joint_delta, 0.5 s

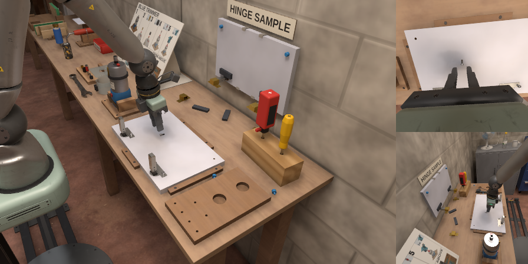R joints 13 15 9 129 -3 28 -2, 444 -36 66, 14 0 -99, 0 -100 0, 22. Torso joints 450. Camera 90 -778 624, 46 67 -58, 83 -56 1

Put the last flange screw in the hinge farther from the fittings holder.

R494497493504504494529500
